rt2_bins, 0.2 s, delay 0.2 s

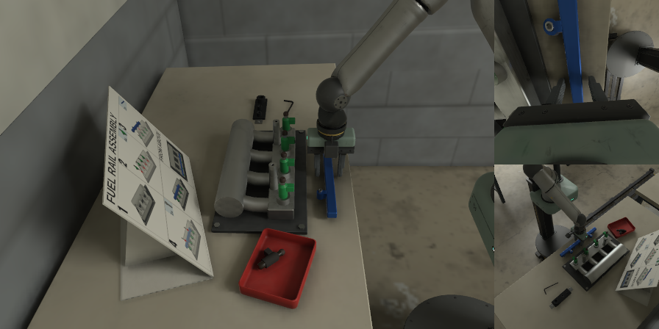R 469 -127 20, 0 0 -100, -100 0 0, 46. Camera 542 707 729, 12 -77 -63, -99 -10 -8

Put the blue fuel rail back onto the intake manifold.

0 128 128 128 128 128 128 241
